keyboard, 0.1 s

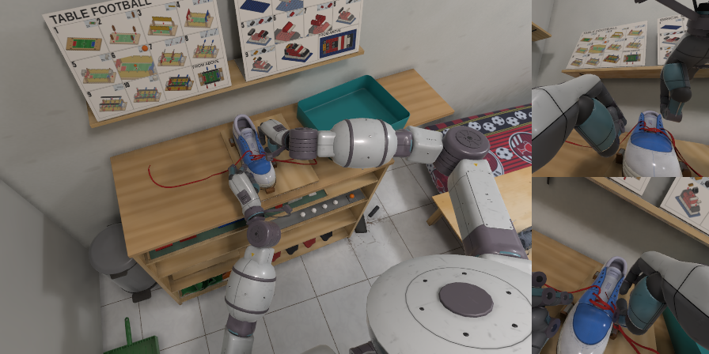R 0 929 727, -21 97 16, -36 -23 91, 1, tips 24 42 133, 27 74 136, 9 54 93. L -74 944 647, -5 42 91, 64 71 -29, 0, tips 30 -55 100, 26 -60 154, 8 -55 93. Base. Camera 1826, 0 84 54, 100 0 0

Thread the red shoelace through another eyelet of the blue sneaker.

R> a7 f2 e2 l2
